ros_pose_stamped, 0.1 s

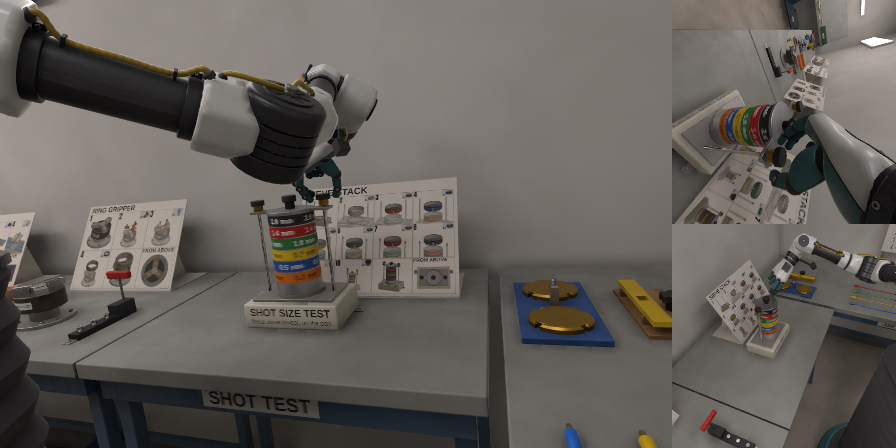R 504 -541 279, 54 -16 -83, 28 96 0, 39, tips 15 19 124, 24 74 125, 6 74 125, -10 40 66, -22 39 59. Base. Camera -421 -513 367, 98 -5 -17, -7 -99 -11
pose: {position: {x: 0.5043, y: -0.5412, z: 0.2792}, orientation: {x: 0.138, y: 0.946, z: -0.042, w: 0.290}}
gripper: {position: 0.0394}
thumb: {thumb_x: 0.0148, thumb_y: 0.0195, thumb_z: 0.1244}
index: {index_x: 0.0238, index_y: 0.0738, index_z: 0.1252}
middle: {middle_x: 0.0061, middle_y: 0.0739, middle_z: 0.1249}
ring: {ring_x: -0.0101, ring_y: 0.0399, ring_z: 0.0659}
little: {little_x: -0.0216, little_y: 0.0387, little_z: 0.0595}
base: {forward: 0.0000, left: 0.0000, turn_left: 0.000}

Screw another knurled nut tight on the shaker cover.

pose: {position: {x: 0.5049, y: -0.5419, z: 0.2785}, orientation: {x: 0.011, y: 0.957, z: -0.003, w: 0.291}}
gripper: {position: 0.0184}
thumb: {thumb_x: 0.0148, thumb_y: 0.0292, thumb_z: 0.1244}
index: {index_x: 0.0239, index_y: 0.0637, index_z: 0.1252}
middle: {middle_x: 0.0061, middle_y: 0.0638, middle_z: 0.1250}
ring: {ring_x: -0.0101, ring_y: 0.0398, ring_z: 0.0659}
little: {little_x: -0.0206, little_y: 0.0389, little_z: 0.0595}
base: {forward: -0.0001, left: 0.0000, turn_left: 0.000}
